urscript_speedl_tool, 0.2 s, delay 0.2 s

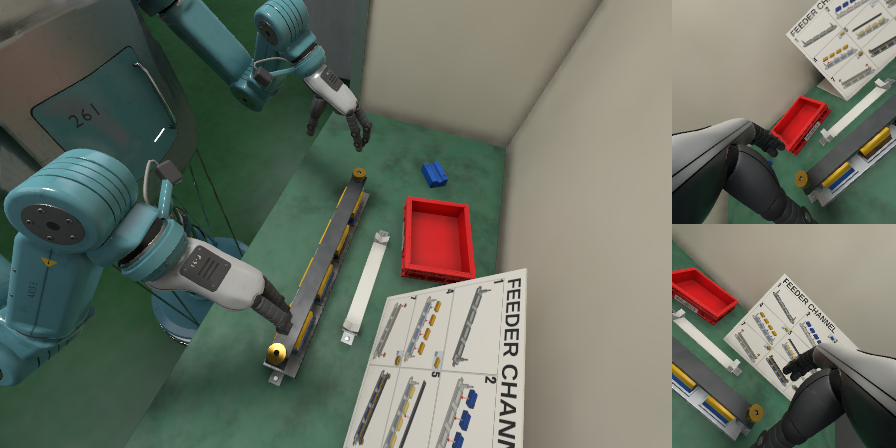R -108 403 137, 0 100 0, 94 0 -35, 95, tips 15 -9 124, 21 101 125, 4 102 125. L 10 425 501, 0 100 0, -94 0 35, 95, tips 15 9 124, 21 -102 125, 4 -102 125. Base. Camera 634, 2 83 56, 100 -3 0

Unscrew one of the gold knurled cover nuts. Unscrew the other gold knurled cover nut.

speedl(in_tool([-0.052, 0.106, 0.158, 0.00, 0.00, 0.00]), a=5) # right
rq_move(31) # right
set_thumb([-0.001, -0.101, -0.021]) # right
set_index([0.004, 0.052, -0.018]) # right
set_middle([0.000, 0.021, -0.006]) # right
speedl(in_tool([-0.055, -0.138, 0.123, 0.00, 0.00, 0.00]), a=5) # left
rq_move(31) # left
set_thumb([-0.001, 0.101, -0.021]) # left
set_index([0.004, -0.051, -0.018]) # left
set_middle([0.000, -0.020, -0.006]) # left
set_base([0.000, 0.000, 0.00])
